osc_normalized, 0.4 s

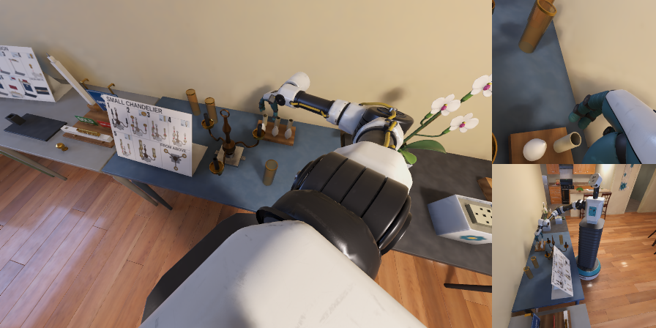R 427 -583 909, 0 0 -100, 99 -13 0, 68, tips 15 5 124, 24 88 126, 6 88 125, -10 40 66, -21 39 60. Base. Head -44 57. Camera 48 -55 1472, 37 -37 -85, -70 -72 1

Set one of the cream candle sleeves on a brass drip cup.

[-0.016, -0.163, -0.077, -0.008, 0.007, -0.146, -0.43, 0.000, 0.000, 0.000, 0.000, 0.000, 0.000, 0.000, 0.000, 0.000, 0.000, 0.000, 0.000, 0.000, 0.000, 0.000, 0.000, 0.000, 0.000, 0.000, 0.000]
